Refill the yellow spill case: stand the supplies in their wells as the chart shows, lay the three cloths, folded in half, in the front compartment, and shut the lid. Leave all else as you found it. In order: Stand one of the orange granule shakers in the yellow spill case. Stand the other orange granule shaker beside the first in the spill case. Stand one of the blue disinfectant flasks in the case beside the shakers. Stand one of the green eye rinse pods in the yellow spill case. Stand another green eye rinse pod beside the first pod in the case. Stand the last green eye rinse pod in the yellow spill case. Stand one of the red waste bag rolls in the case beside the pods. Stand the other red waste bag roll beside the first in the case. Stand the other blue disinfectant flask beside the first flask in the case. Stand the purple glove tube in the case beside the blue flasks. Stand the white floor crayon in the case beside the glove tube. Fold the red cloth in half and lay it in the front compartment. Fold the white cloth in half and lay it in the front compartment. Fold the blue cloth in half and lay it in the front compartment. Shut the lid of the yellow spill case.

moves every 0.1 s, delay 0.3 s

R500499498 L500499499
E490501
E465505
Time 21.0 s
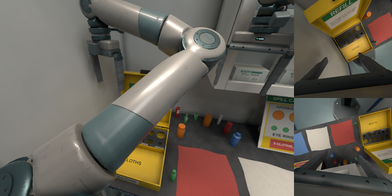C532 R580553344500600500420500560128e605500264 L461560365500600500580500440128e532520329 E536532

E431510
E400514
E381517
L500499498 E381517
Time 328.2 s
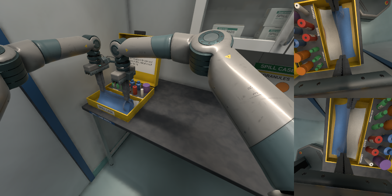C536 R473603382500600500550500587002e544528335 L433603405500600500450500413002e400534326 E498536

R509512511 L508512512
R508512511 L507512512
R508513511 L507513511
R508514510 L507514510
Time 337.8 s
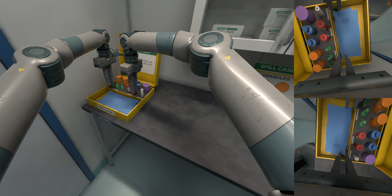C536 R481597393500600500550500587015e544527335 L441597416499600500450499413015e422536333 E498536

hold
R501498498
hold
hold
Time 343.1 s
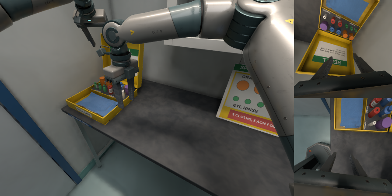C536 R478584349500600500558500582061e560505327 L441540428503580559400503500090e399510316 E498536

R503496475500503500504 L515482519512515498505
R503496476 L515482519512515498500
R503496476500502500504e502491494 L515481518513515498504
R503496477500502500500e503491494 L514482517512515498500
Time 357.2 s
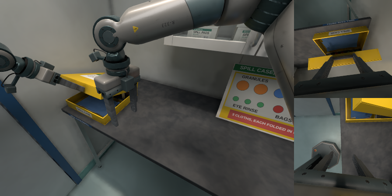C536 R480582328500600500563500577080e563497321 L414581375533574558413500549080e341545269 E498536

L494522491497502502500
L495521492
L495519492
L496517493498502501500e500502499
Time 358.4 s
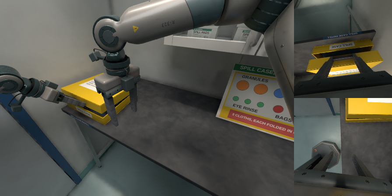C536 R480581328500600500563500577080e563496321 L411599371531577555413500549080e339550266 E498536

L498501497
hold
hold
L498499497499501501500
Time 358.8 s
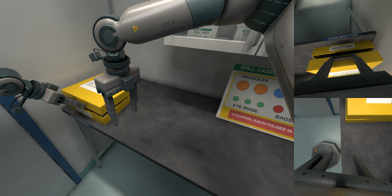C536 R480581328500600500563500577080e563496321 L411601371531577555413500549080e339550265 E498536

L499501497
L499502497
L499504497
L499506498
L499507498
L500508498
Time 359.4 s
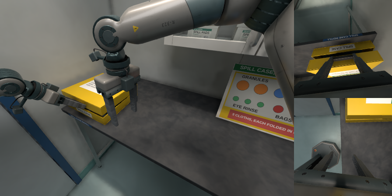C536 R480581328500600500563500577080e563496321 L411602371531577555413500550080e339551265 E498536

L500509498
L500509498
L500510498498501501500
L500510498
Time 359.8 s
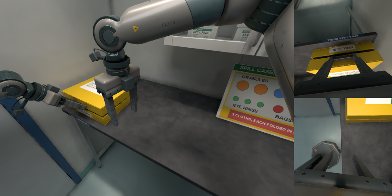C536 R480581328500600500563500577080e563497321 L411603371531577555413500550080e339551266 E498536

L501499500500500500500
L501495500499501500500
hold
hold
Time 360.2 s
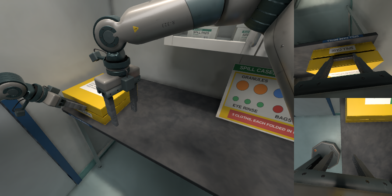C536 R480582328500600500563500577080e563497321 L411606371531578555413500549080e339552266 E498536

hold
hold
L501498499500500500500
hold
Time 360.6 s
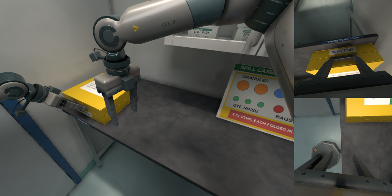C536 R480581328500600500563500577080e564496321 L411605370531579554413500549080e339551266 E498536

hold
hold
hold
hold
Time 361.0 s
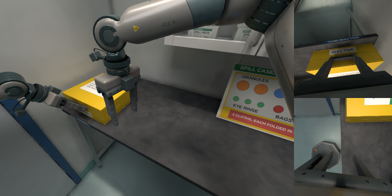C536 R480581328500600500563500577080e564496321 L411605370531579554413500549080e339552266 E498536

L501496499501500500525
hold
hold
hold
R501500499500500500504 L501499499
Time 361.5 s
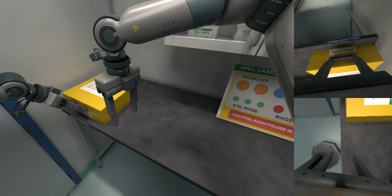C536 R480581328500600500563500577080e564496321 L411605370530579554413500549094e339552266 E498536

R501499499 L500494498500501500500
R501499499500500500505 L500490497500501500504
L498488495
R501499499500500500505 L497487493500501500504
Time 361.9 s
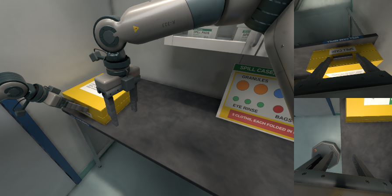C536 R480582328500600500563500577084e564497321 L411605370531578554413500549105e339552266 E498536

L496486490
R501499499500500500505 L496483489499500501504
L496480488498500501500
R501499499500500500504 L496476487496500502503
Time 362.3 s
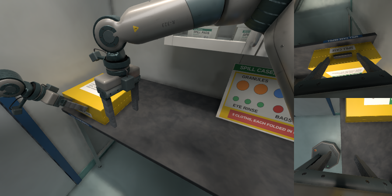C536 R480581328500600500563500577095e563497321 L410601369531578554414500550112e338551264 E498536

L496473486494500503500
R501499499500500500505 L497470486492500505503
L498468486491500506500
R501499499500500500505 L498468486491501506500
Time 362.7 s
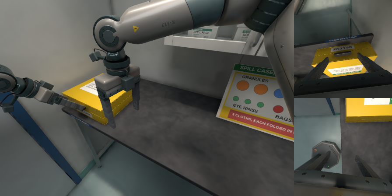C536 R480581328500600500563500577104e563497321 L409596366530579552414500550119e338550263 E498536

L498469487491500506500e507479512
R501499499501500501505 L498471488491500505504
L499474489492500505500
R501499499500500500504 L499478490493500504500
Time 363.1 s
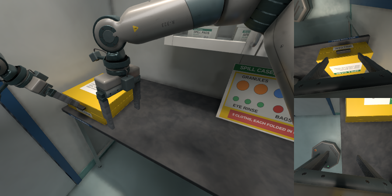C536 R480581328501600500563500577114e563497321 L408587362526585545414500550122e339546265 E498536

R501499499500500500500 L500481492494500504500
R501499499500500500505 L499484493495500503500
L500487495
L500490496498500502500
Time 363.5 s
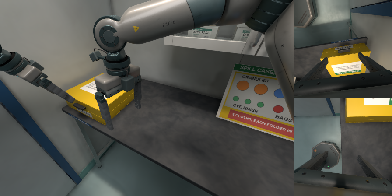C536 R480581328500600500563500577123e563497321 L407578358521590537414500551126e342539269 E498536

hold
hold
hold
hold
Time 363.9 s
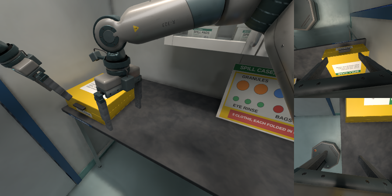C536 R480581328500600500563500577128e563497321 L406575357519592533414500551126e343537271 E498536

hold
hold
hold
hold
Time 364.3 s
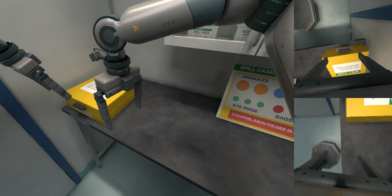C536 R480581328500600500563500577128e564497321 L406575357519593533414499551126e343536271 E498536

hold
hold
hold
hold
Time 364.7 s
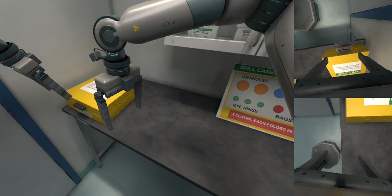C536 R480581328500600500563500577128e564497321 L406575357519593533414499551126e343536271 E498536

done
